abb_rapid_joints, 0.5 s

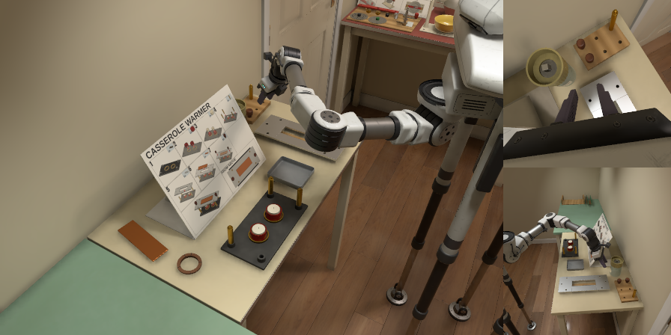R joints -40 100 84 108 96 71 -39, 781 -181 156, 39 -25 -88, -54 -84 0, 36. Torso joints 643. Base. Camera 479 1130 1011, 20 -72 -66, -97 -25 -1
MoveAbsJ [-39.8,100.1,83.7,108.4,95.8,70.6,-39.1], vmax, fine, tool0;
g_MoveTo 36.2;
Set_torso [642.8];
Set_base [0.0,0.0,0.0];

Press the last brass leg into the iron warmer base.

MoveAbsJ [-16.4,96.3,87.0,80.0,92.6,68.2,-18.0], vmax, fine, tool0;
Set_base [0.0,0.1,0.0];
